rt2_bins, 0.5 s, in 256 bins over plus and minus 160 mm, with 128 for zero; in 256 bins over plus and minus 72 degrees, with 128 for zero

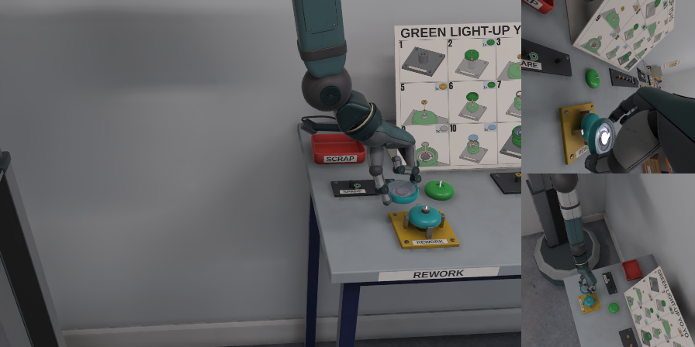R 625 -71 91, 17 -39 -91, 92 39 0, 33, tips 16 14 124, 15 78 125, 6 44 63. Camera 263 -808 627, 14 83 -53, 98 -17 -2

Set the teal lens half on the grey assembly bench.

0 76 130 90 128 128 127 209 128 128 128 128 128 128 128 128 128
